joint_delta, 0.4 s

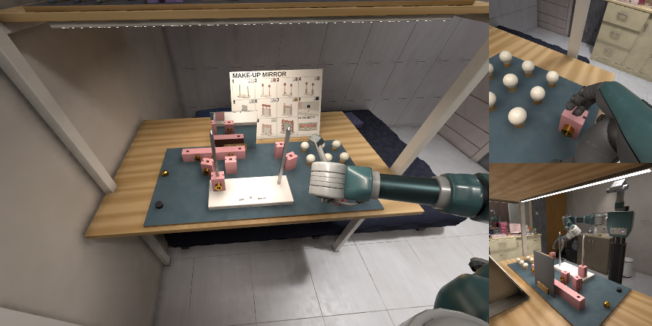R joints 84 82 -103 132 -145 100 -23, 425 -394 117, 45 -9 -89, -10 -99 5, 69, tips 15 4 124, 23 89 126, 6 89 125, -10 40 66, -22 39 59. Torso joints 650. Base. Head -17 45. Camera 130 -29 595, 68 -21 -71, -29 -96 0

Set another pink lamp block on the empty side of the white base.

R484579506475508443507501t500500500i500500500m500500500r500500500l500500500 B500500500
